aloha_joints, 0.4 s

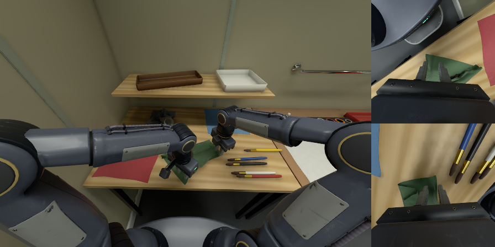R joints -7 19 10 104 -25 66 -87, 419 -165 36, 0 0 -100, -91 -42 0, 25. L joints -37 18 11 113 -19 66 18, 297 11 53, 0 0 -100, 65 76 1, 28. Torso joints 310. Base. Head 0 42. Camera 55 -1 550, 74 0 -67, 0 -100 0
[-0.645, 0.316, 0.195, 1.968, -0.328, 1.151, 0.310, 0.25, -0.121, 0.324, 0.174, 1.809, -0.430, 1.154, -1.514, 0.23, 0.310, 0.000, 0.000, 0.000, -0.001, 0.735]

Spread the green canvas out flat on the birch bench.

[-0.663, 0.346, 0.189, 1.990, -0.331, 1.106, 0.385, 0.25, -0.121, 0.324, 0.174, 1.810, -0.430, 1.153, -1.514, 0.23, 0.310, 0.000, 0.000, 0.000, -0.001, 0.736]
